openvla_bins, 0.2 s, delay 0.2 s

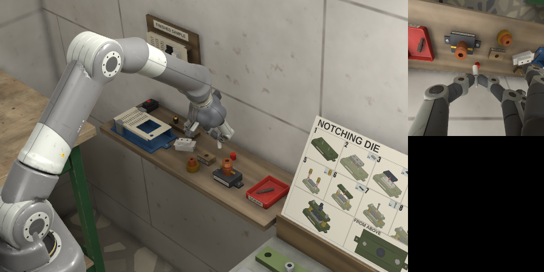R 43 -2 2077, 26 54 80, -78 -36 51, 2, tips 0 -14 175, 30 99 175, 0 12 178, -30 99 174. Base. Camera 1350, -6 -81 -58

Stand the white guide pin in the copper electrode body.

131 137 129 128 129 128 0 128 128 128 128 127 128 128 128 128 128 127 128 128 128 128
